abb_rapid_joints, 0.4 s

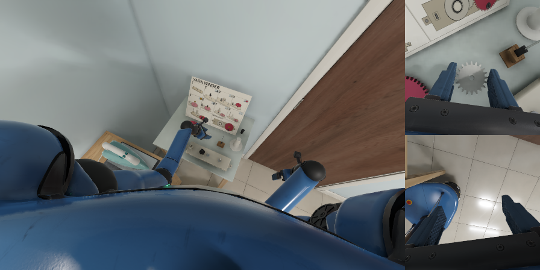R joints 38 -14 128 0 -107 134, 299 -385 171, 9 -7 -99, 14 -99 8, 94. L joints -8 8 76 30 -62 122, 549 51 60, 33 -49 -81, -84 -54 -1, 53. Torso joints 778. Base. Head 9 62. Camera 94 10 905, 46 8 -88, 16 -99 0
T_ROB_R: MoveAbsJ [37.9,-14.3,127.6,0.2,-106.9,133.8], vmax, fine, tool0;
T_ROB_R: g_MoveTo 94.0;
T_ROB_L: MoveAbsJ [-8.0,8.0,76.5,29.8,-62.0,121.9], vmax, fine, tool0;
T_ROB_L: g_MoveTo 52.6;
Set_torso [778.2];
Set_base [0.0,0.0,0.0];
Set_head [9.3,62.1];

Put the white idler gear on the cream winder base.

T_ROB_L: MoveAbsJ [-8.4,3.2,86.0,33.2,-78.0,106.2], vmax, fine, tool0;
T_ROB_L: g_MoveTo 42.6;
Set_base [0.0,-0.1,0.0];
Set_head [9.2,62.1];
